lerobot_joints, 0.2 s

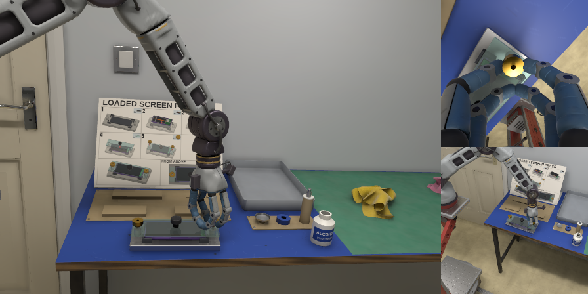R joints 75 51 95 -11 32 77, 372 -591 58, -9 -6 -99, -79 -61 11, 20, tips 18 -19 147, 18 17 146, -18 6 143, -18 -5 143. Torso joints 487. Base. Camera -488 -453 540, 94 -17 -31, -15 -99 8
{"j1.pos": 75.2, "j2.pos": 51.3, "j3.pos": 95.4, "j4.pos": -11.1, "j5.pos": 31.6, "j6.pos": 76.5, "grip.pos": 16, "thumb_x.pos": 18.1, "thumb_y.pos": -19.5, "thumb_z.pos": 146.8, "index_x.pos": 18.4, "index_y.pos": 16.7, "index_z.pos": 146.4, "middle_x.pos": -18.4, "middle_y.pos": 6.1, "middle_z.pos": 142.5, "ring_x.pos": -18.4, "ring_y.pos": -4.8, "ring_z.pos": 142.6, "t1.pos": 487.1, "forward.pos": 0.0, "left.pos": 0.0, "turn_left.pos": 0.0}

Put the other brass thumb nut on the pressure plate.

{"j1.pos": 74.3, "j2.pos": 52.2, "j3.pos": 93.3, "j4.pos": -10.6, "j5.pos": 35.6, "j6.pos": 101.7, "grip.pos": 4, "thumb_x.pos": 18.2, "thumb_y.pos": 0.1, "thumb_z.pos": 138.9, "index_x.pos": 18.4, "index_y.pos": -10.3, "index_z.pos": 134.2, "middle_x.pos": -18.4, "middle_y.pos": -7.8, "middle_z.pos": 135.6, "ring_x.pos": -18.4, "ring_y.pos": 9.0, "ring_z.pos": 135.6, "t1.pos": 487.2, "forward.pos": 0.0, "left.pos": -0.1, "turn_left.pos": 0.0}
